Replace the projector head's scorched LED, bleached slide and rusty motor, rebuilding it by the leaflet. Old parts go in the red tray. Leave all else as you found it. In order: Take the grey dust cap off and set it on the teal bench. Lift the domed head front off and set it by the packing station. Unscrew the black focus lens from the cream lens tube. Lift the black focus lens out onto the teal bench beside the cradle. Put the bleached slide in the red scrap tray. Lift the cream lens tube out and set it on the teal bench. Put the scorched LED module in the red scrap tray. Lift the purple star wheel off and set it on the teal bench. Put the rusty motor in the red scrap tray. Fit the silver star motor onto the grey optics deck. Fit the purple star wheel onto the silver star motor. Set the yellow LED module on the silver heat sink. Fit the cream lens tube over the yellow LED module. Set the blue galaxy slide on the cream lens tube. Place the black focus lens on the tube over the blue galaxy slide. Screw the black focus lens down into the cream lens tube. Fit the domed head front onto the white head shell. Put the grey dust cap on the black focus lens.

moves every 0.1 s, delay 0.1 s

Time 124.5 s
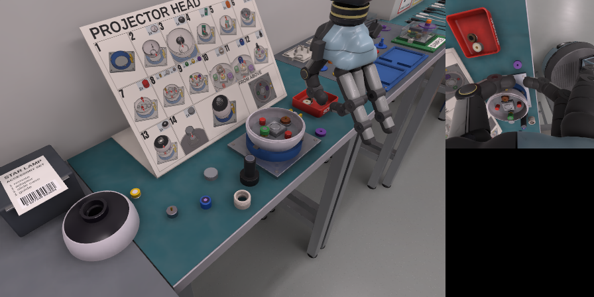C541 R551584384500600501551500414013t500480658i530621660m500516660r470625657e613450307

R503446487t500501500
R501447485t500502499i500503497m500497499r500501499
R499449483t500501501i500504496m500500501r500504496
R494452483t500501500m500499500r500505496e497477471
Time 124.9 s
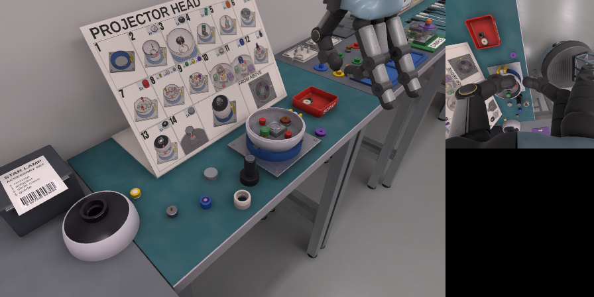C541 R553565380500600501551501414011t500481657i530620661m500515659r470620661e613441296

R485462488t500501501m500502501
R477477495r500505496
R469498505
R465517512r500502498
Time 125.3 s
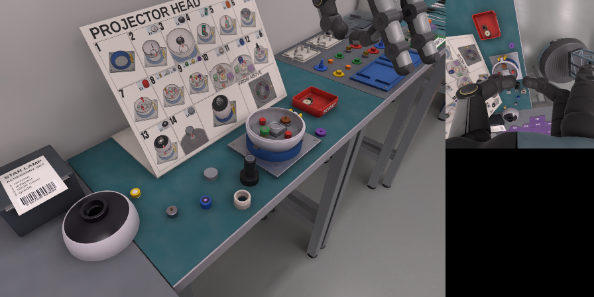C541 R547549374500600501551500414010t500482658i530619662m500515660r470623659e610433288

R466533515
R471542515
R478548511
R485552509
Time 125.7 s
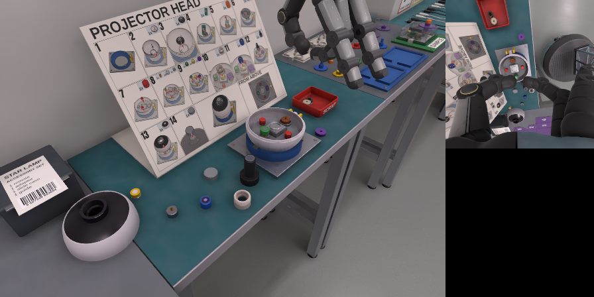C541 R533563380500600499551499414010t500482658i530619662m500515660r470625657e602443305

R491551506e496525528
R494546504e498524524
R498535501
R499523500
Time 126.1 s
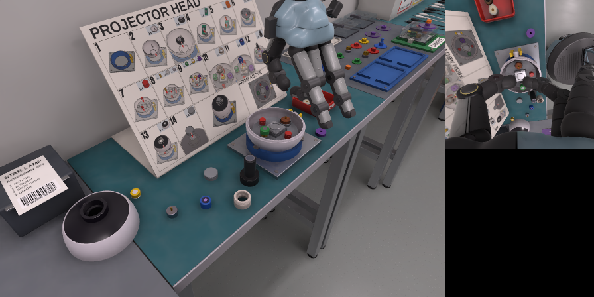C541 R529581382500600499551499414010t500482658i530619662m500515660r470625657e600451314

R500510500
hold
hold
hold
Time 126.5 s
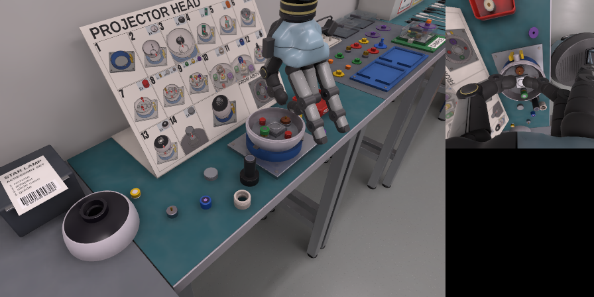C541 R529587382500600500551500414010t500482658i530619662m500515660r470625657e600453317

R500504499
R501508499
R501513500
R501514500
R501513500
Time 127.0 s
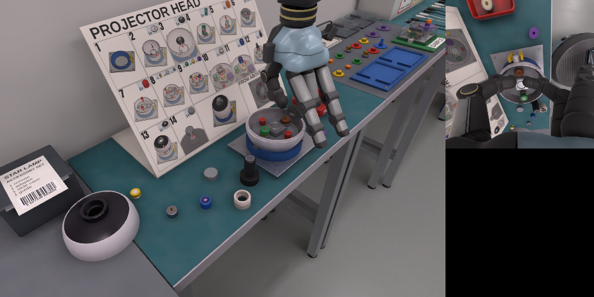C541 R529591382500600500551500414010t500482658i530619662m500515660r470625657e600455319

R501509500
hold
R500501500
hold
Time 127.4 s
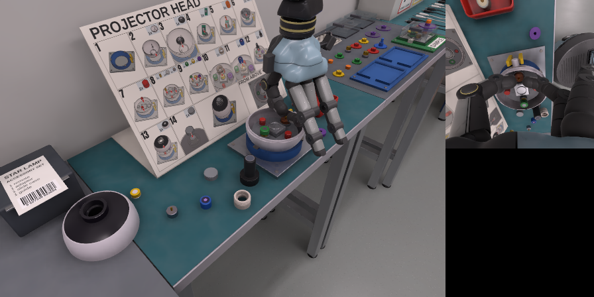C541 R529594382500600500551500414010t500482658i530619662m500515660r470625657e599456319

Rt500504500m500497500
Rt500505500m500495500
Rt500505500
Rt500504500m500495500
Rt500504500m500495500
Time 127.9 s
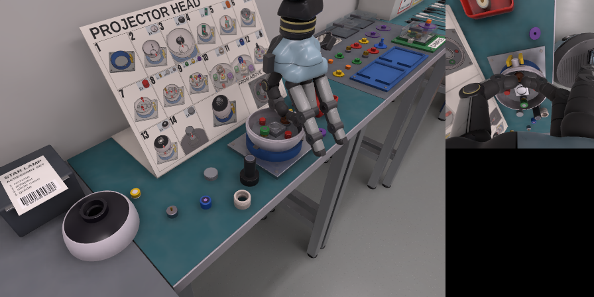C541 R529594382500600500551500414002t500486658i530619662m500511660r470625657e599456319

Rt500504500
Rt500501499m500498499
Rt500502497i500499501m500495496r500493506
Rt500500498i500497503m500498498
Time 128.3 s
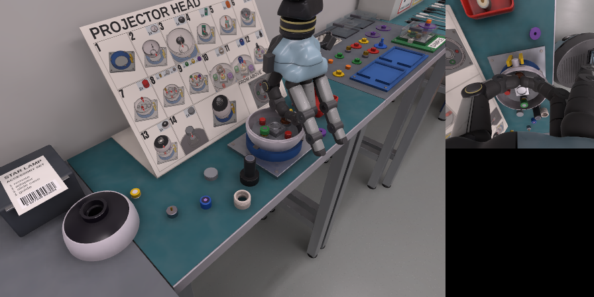C541 R529594382500600500551500414000t500488658i530619662m500509660r470625657e599456319

Rt500502499m500497499r500493506
Rt500510495i500499501m500486492r500493505
Rt500517489i500499501m500475482r500493505
Rt500521485i500496503m500469475r500492506
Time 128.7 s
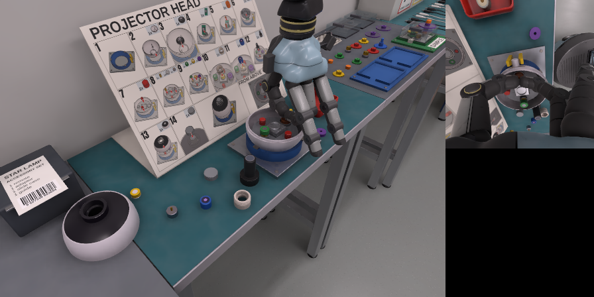C541 R529594382500600500551500414000t500488658i530617664m500508660r470616664e599456319

Ri500494504r500492505
Rt500521485i500494504m500468474r500492505
Rt500521484i500495504r500492505
Ri500493504r500492505
